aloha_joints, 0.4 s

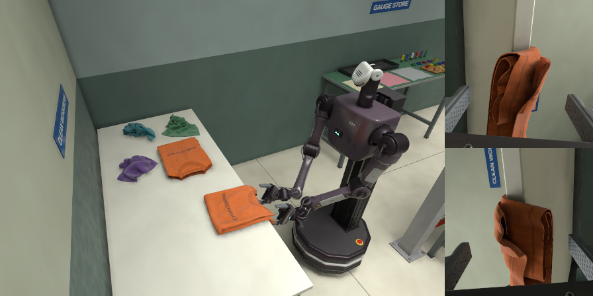R joints 14 -6 -41 39 62 45 -51, 589 -82 761, 91 0 42, 42 0 -91, 110. L joints 8 -6 -31 50 46 50 -67, 587 85 762, 91 0 42, -42 0 91, 107. Torso joints 657. Base. Camera 1168 875 1921, -29 -75 -60, -92 38 -3
[0.143, -0.097, -0.535, 0.865, 0.796, 0.867, -1.170, 0.98, 0.250, -0.108, -0.711, 0.678, 1.090, 0.783, -0.898, 1.00, 0.657, 0.000, 0.000, 0.000]

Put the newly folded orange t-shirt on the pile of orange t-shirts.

[0.208, -0.109, -0.521, 0.820, 0.771, 0.848, -1.175, 0.94, 0.293, -0.122, -0.657, 0.664, 1.009, 0.794, -0.952, 0.95, 0.658, 0.000, 0.000, 0.000]
